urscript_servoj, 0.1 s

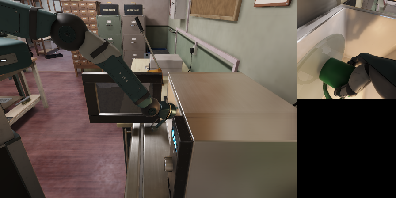R joints -48 97 49 -34 -73, 598 559 968, 88 13 -45, -14 99 1, 71, tips 15 5 124, 21 91 125, 4 92 125. Torso joints 938. Camera 741 -56 1399, -48 75 -46, 84 55 1
servoj([-0.8406, 1.6865, 0.8476, -0.6000, -1.2712])
rq_move(66)
set_thumb([0.015, 0.005, 0.124])
set_index([0.021, 0.091, 0.125])
set_middle([0.004, 0.092, 0.125])
set_torso([0.938])

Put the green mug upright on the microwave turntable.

servoj([-0.8405, 1.6875, 0.8477, -0.6020, -1.2709])
rq_move(60)
set_thumb([0.014, 0.003, 0.124])
set_index([0.021, 0.093, 0.125])
set_middle([0.004, 0.095, 0.125])
